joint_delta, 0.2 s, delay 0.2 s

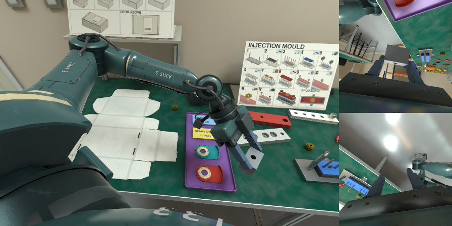R joints 110 70 -109 115 -84 87 -46, 399 -322 183, -1 0 -100, -100 0 1, 62. L joints 88 50 -100 115 -67 40 -41, 402 38 166, -1 -73 -68, 100 -2 1, 58. Torso joints 373. Base. Head 40 43. Camera 93 53 526, 56 47 -68, 64 -77 0

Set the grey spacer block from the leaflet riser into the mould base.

R500499500499500499500500 L499500501499502501498490 B535438600 E499500
